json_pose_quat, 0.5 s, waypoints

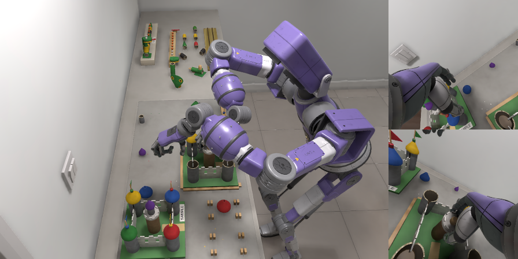R 455 -40 965, 1 0 -100, 88 -48 1, 55, tips 15 12 124, 24 82 126, 6 82 125, -10 43 56. L 628 60 1093, 0 0 -100, -97 26 0, 64, tips 16 -7 124, 24 -86 125, 6 -86 125, -10 -40 66. Base. Camera 715 859 1976, -15 -70 -69, -97 23 -2
{"right": {"position": [0.455, -0.040, 0.965], "rotation": [0.001, 0.860, 0.510, 0.007], "gripper": 0.055, "thumb": [0.015, 0.012, 0.124], "index": [0.024, 0.082, 0.126], "middle": [0.006, 0.082, 0.125], "ring": [-0.010, 0.043, 0.056]}, "left": {"position": [0.628, 0.060, 1.093], "rotation": [0.000, -0.610, 0.793, 0.000], "gripper": 0.064, "thumb": [0.016, -0.007, 0.124], "index": [0.024, -0.086, 0.125], "middle": [0.006, -0.086, 0.125], "ring": [-0.010, -0.040, 0.066]}, "base": [0.000, 0.000, 0.000]}

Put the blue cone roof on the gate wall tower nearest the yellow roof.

{"right": {"position": [0.468, -0.058, 1.016], "rotation": [0.002, 0.857, 0.516, 0.008], "gripper": 0.041, "thumb": [0.015, 0.018, 0.124], "index": [0.024, 0.074, 0.126], "middle": [0.006, 0.074, 0.125], "ring": [-0.010, 0.040, 0.066]}, "left": {"position": [0.691, 0.048, 1.007], "rotation": [-0.001, -0.719, 0.695, 0.000]}}
